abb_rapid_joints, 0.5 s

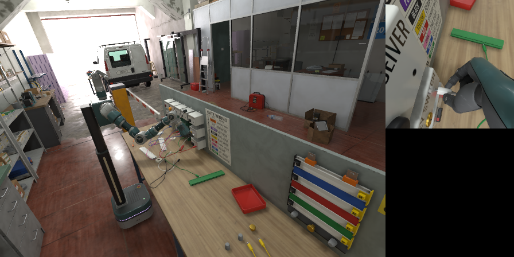R joints 34 33 22 81 5 -91 80, 584 -560 1059, 57 20 -80, -10 -95 -31, 0, tips 13 39 124, 17 62 126, 7 45 63, -10 43 56, -22 41 51. Torso joints 800. Base. Camera 13 -1770 1763, 39 81 -44, 87 -48 -11
MoveAbsJ [33.7,33.0,21.5,80.8,5.0,-90.9,80.4], vmax, fine, tool0;
g_MoveTo 0.0;
Set_thumb [12.8,38.8,123.7];
Set_index [16.7,61.6,125.6];
Set_middle [7.0,44.5,62.7];
Set_ring [-10.2,43.2,55.7];
Set_little [-21.7,41.4,50.9];
Set_torso [800.0];
Set_base [0.0,0.0,0.0];

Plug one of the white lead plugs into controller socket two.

MoveAbsJ [34.6,32.8,20.6,80.1,4.0,-90.8,81.3], vmax, fine, tool0;
Set_thumb [16.5,55.6,116.9];
Set_index [18.4,42.3,118.3];
Set_middle [6.9,44.5,62.6];
Set_ring [-10.4,43.6,55.4];
Set_little [-20.9,40.6,51.6];
Set_base [0.2,0.0,0.1];
